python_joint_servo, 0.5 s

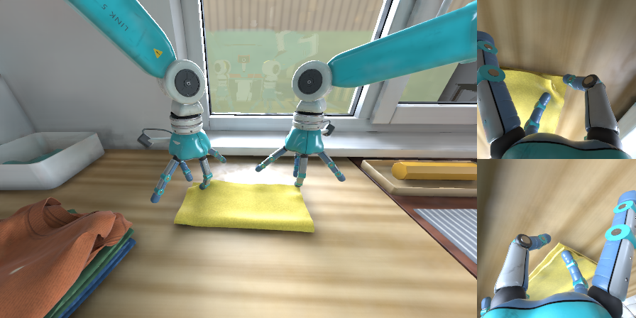R joints 79 34 -89 74 92 -72 -112, 506 -144 26, -8 0 -100, -97 22 8, 28, tips 0 -21 124, 96 0 109, 0 21 123, -96 0 109. L joints 106 21 -131 79 -53 41 106, 491 101 28, -1 0 -100, 63 78 0, 32, tips 0 22 123, 96 0 108, 0 -23 123, -96 0 109. Torso joints 398. Base. Head 0 30. Camera 168 0 274, 87 0 -50, 0 -100 0
right.servo_j([1.382, 0.591, -1.552, 1.294, 1.610, -1.254, -1.960])
right.gripper.move(0.028)
right.move_thumb(0.000, -0.021, 0.124)
right.move_index(0.096, 0.000, 0.109)
right.move_middle(0.000, 0.021, 0.123)
right.move_ring(-0.096, 0.000, 0.109)
left.servo_j([1.848, 0.361, -2.283, 1.378, -0.919, 0.715, 1.851])
left.gripper.move(0.032)
left.move_thumb(0.000, 0.022, 0.123)
left.move_index(0.096, 0.000, 0.108)
left.move_middle(0.000, -0.023, 0.123)
left.move_ring(-0.096, 0.000, 0.109)
torso.move(0.398)
base.move(0.000, 0.000, 0.000)
head.move(0.000, 0.524)

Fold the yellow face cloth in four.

right.servo_j([1.386, 0.592, -1.550, 1.276, 1.570, -1.226, -1.964])
right.move_index(0.097, 0.000, 0.109)
right.move_ring(-0.097, 0.000, 0.109)
left.servo_j([1.829, 0.392, -2.267, 1.345, -0.920, 0.748, 1.769])
left.move_index(0.096, 0.000, 0.109)
left.move_middle(0.000, -0.022, 0.123)
left.move_ring(-0.096, 0.000, 0.108)
head.move(0.000, 0.523)
